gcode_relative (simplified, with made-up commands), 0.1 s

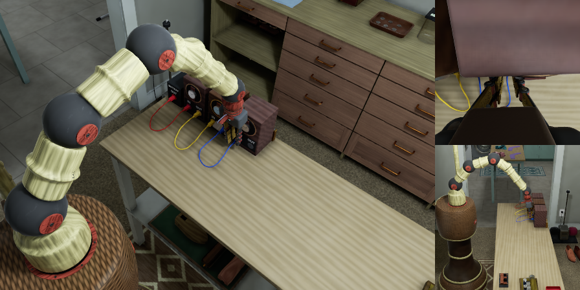R 700 155 69, 15 5 -99, 28 -96 0, 23. Base. Camera 88 -568 1127, 39 52 -76, 83 -55 4

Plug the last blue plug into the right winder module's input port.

G91 G1 X-9.8 Y-2.6 Z14.8 A0.0 B0.0 C0.0 S45.6
